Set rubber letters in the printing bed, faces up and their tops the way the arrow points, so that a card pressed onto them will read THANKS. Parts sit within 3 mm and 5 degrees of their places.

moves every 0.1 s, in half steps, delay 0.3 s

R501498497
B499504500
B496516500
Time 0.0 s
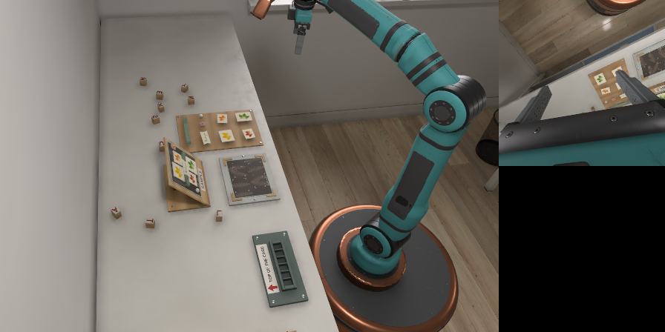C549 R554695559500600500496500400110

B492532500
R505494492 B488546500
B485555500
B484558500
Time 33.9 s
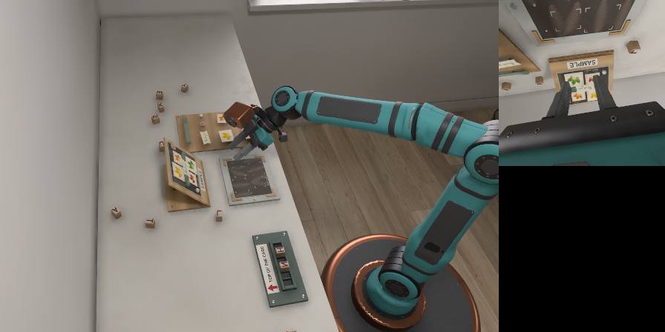C549 R503744478434570473538500408038

R404500591501494502500
R400500586501492502500
R399502582500492500500
R396502579501492502500
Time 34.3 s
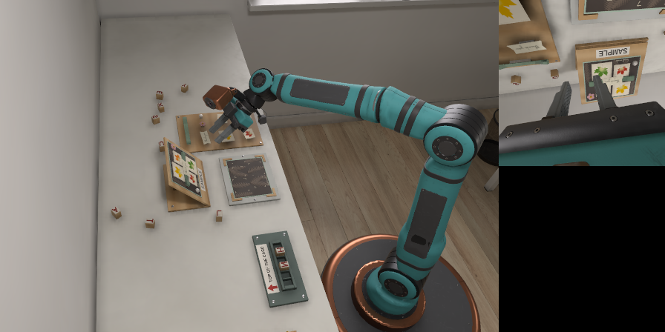C549 R488744495435570470542500409038

R393504578501494502500
R392506576501494502500
R392508576500494500500
R396514575500494500500
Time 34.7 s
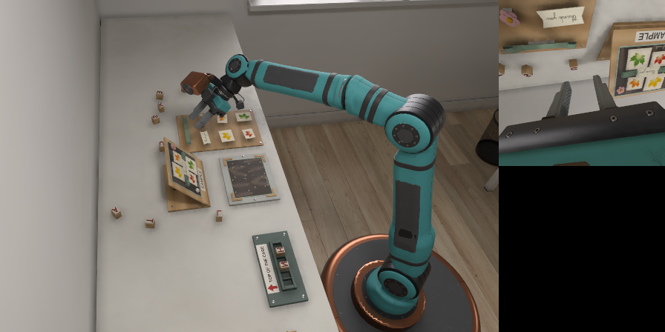C549 R470745510437570467546500411038

R402518573501494502500
R415520563501494502500
R433520554
R455518539501496502500
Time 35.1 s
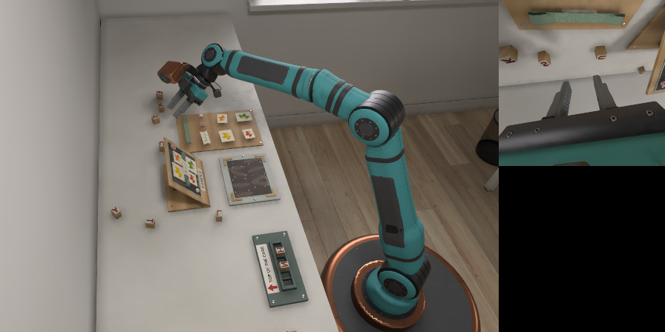C549 R451747523438570464550500413038

R474512527
R488506513
R498500505
hold
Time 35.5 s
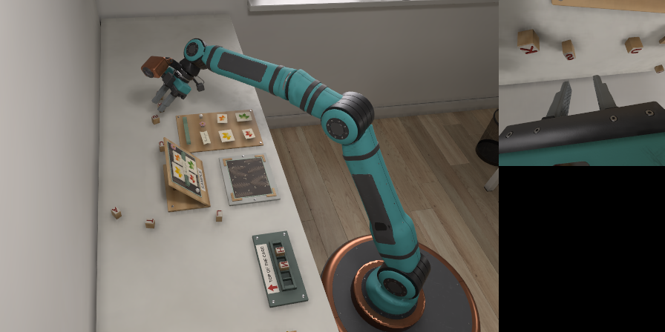C549 R438751533439570463552500415038

hold
hold
hold
hold
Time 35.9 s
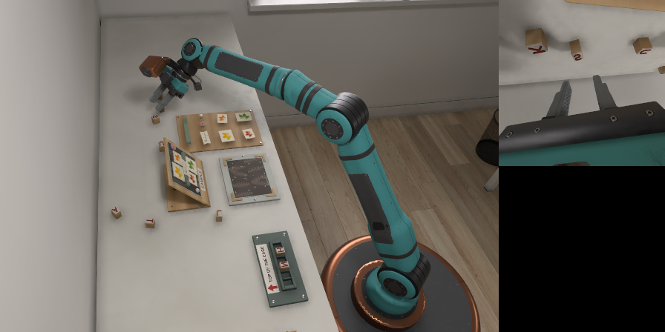C549 R436752536439570462553501415038

hold
R503494497
hold
hold
R501496497
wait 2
R501506497
R499516496500498500500
R496536495
